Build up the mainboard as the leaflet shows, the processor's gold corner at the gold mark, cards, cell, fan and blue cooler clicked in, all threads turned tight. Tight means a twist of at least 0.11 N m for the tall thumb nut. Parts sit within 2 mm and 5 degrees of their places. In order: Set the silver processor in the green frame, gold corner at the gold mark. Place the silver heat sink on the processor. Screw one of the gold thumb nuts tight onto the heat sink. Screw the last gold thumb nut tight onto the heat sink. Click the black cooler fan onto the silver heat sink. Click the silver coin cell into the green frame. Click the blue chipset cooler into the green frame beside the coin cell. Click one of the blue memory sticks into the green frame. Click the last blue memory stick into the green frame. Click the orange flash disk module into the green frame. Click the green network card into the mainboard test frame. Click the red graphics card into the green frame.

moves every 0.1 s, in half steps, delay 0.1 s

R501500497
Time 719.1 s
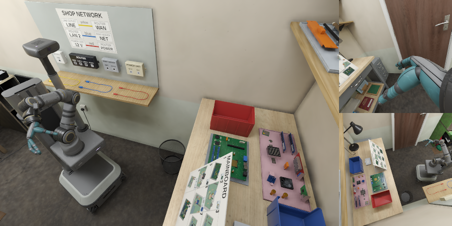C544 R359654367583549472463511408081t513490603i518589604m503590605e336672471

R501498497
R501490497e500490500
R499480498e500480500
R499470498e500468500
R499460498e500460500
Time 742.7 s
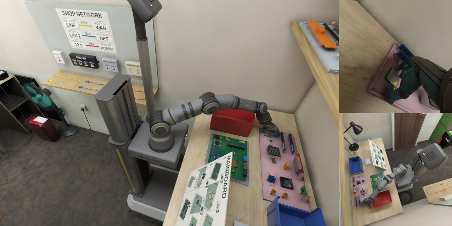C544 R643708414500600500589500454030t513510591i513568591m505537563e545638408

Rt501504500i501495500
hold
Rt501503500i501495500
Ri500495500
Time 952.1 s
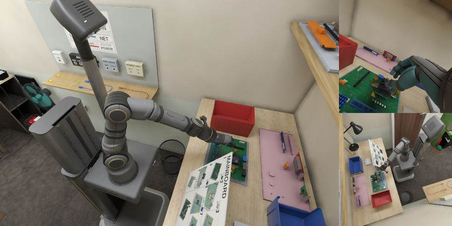C544 R564668372537590522588473461013t512526604i520552605m506552605e455596358

R501498498
hold
hold
hold
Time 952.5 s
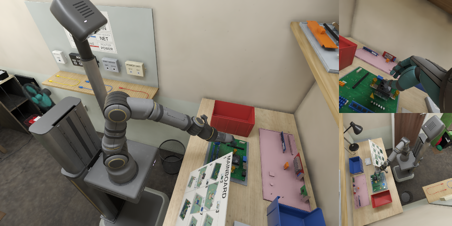C544 R564668371537590522588473461013t512526604i520552605m506552605e455596358

hold
B501503500
B506511500
B512523500
B518534500
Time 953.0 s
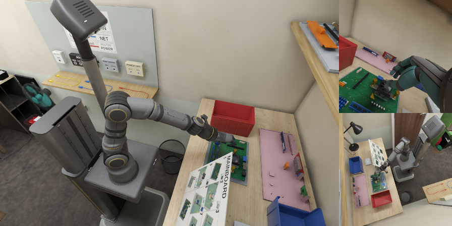C544 R565667372537590522588473461013t512526604i520552605m506552605e456596360

B523544500
B527551499
B529556499
B529557500
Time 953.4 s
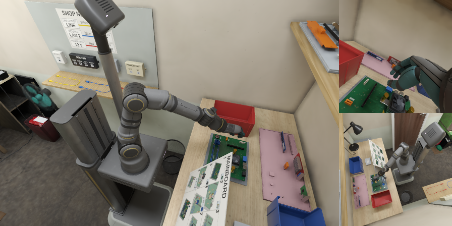C544 R580668386537590522588473461013t512526604i520552605m506552605e470596373

B529556500
B527551499
B523545499
B518536500
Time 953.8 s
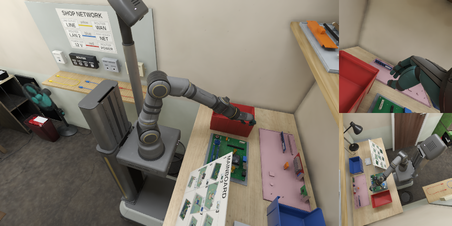C544 R599668405537590522588473461013t512526604i520552605m506552605e490596392

B513525500
B507513500
hold
hold
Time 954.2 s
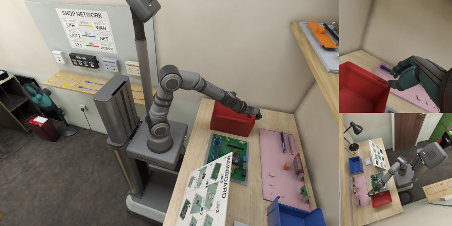C544 R609668414537590522588473461013t512526604i520552605m506552605e499596401

hold
hold
hold
hold
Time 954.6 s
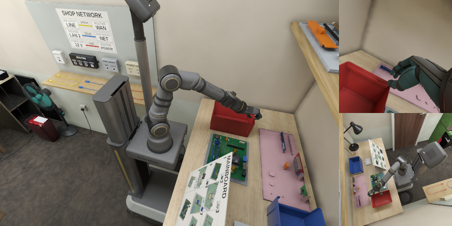C544 R608668413537590522588473461013t512526604i520552605m506552605e499596401

R501500496
R507506486496500493500
R516512473493500487500
R529522458490500484500
R542528444488500484500
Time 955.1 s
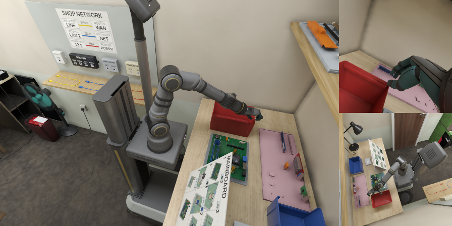C544 R610669411541589519587469461013t512526604i520552605m506552605e500596401

R560536436487500489500
R578542433484500496500
R597546441484502502500
R606548455484502504500
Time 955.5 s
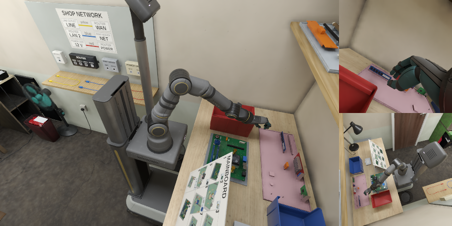C544 R620675400547588512584460464013t512526604i520552605m506552605e511601399

R611548472485502506500
R608550486485502506500
R597546499486502512500
R586536514487500516500e564626608
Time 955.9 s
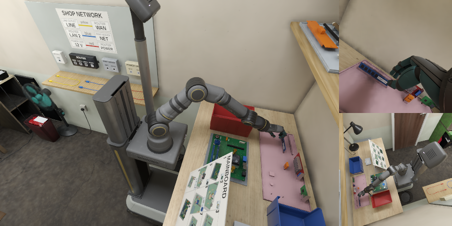C544 R640685393543590503585460466013t512526604i520552605m506552605e529614404

R574520531486498520500e552634592
R559516537485498524500e545628547
R537522532489498523500e532602513
R515526519493500514500e518560500
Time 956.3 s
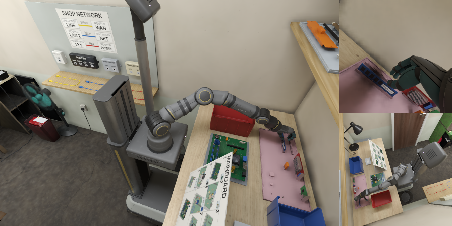C544 R654691396531595495590469469013t512526604i520552605m506552605e540638419

R503518505
R500506500
hold
hold
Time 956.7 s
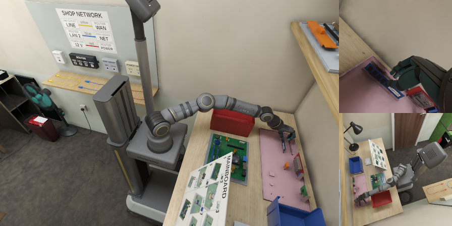C544 R656695398525597492592474470013t512526604i520552605m506552605e542645419

R498508500
R498516500
R498522500
R500518498
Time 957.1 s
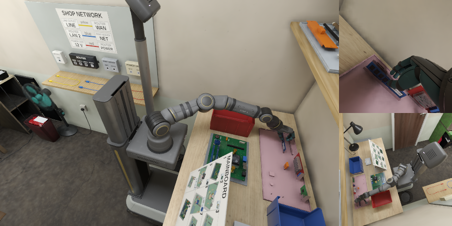C544 R656697398525597492592474470013t512526604i520552605m506552605e542646419

R500514498
R500510498
R500506498
hold
